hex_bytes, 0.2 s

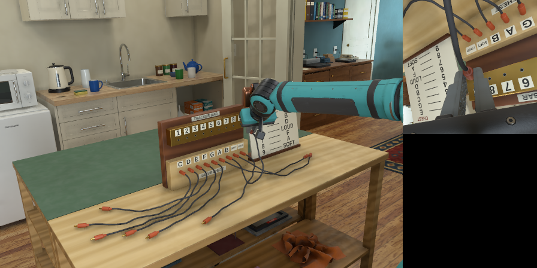R 160 362 1182, -12 67 74, -99 1 -17, 12. Base. Camera 568, -1 30 95, 100 4 0

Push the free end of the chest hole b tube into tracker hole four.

799AAA86A6637FF681FF6800800800
